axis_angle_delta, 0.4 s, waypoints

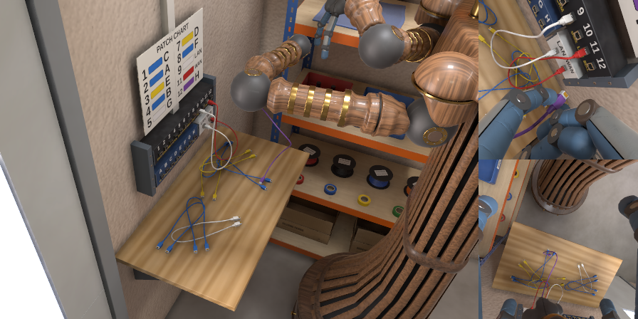R 356 -167 592, -19 15 -97, 43 90 5, 195, tips 0 -110 179, 109 0 179, 0 109 179, -109 0 179. L 671 -89 359, 62 8 -78, 74 27 61, 0, tips 0 -21 145, 16 0 181, 0 25 104, -12 -2 181. Base. Camera 266 1226 1254, 22 -72 -66, -94 -34 5

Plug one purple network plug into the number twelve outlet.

right position: 0.0 0.0 0.0; rotation: 0.74 0.43 -0.53 0.3; thumb: 0.0 0.0 0.0; index: 0.0 0.0 0.0; middle: 0.0 0.0 0.0; ring: 0.0 0.0 0.0
left position: 6.0 -0.7 -3.0; rotation: 1.00 -0.07 0.03 4.3; thumb: 0.0 -0.5 -0.6; index: -1.4 0.0 -0.7; middle: 0.0 0.0 0.6; ring: 1.4 0.1 -0.8
base: 0.0 0.0 0.0
